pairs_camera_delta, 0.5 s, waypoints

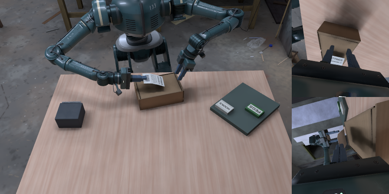R -9 -95 1429, 99 -1 14, -10 70 71, 0. L 170 -115 1451, -34 71 62, 20 70 -68, 40. Base. Camera 1896, -6 -69 -72

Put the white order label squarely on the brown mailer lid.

R: position x=+27 y=-1 z=+0 rotation rx=-0.3 ry=-4.2 rz=-4.1 grip=+1 | L: position x=+0 y=+0 z=+0 rotation rx=+0.0 ry=+0.0 rz=+0.1
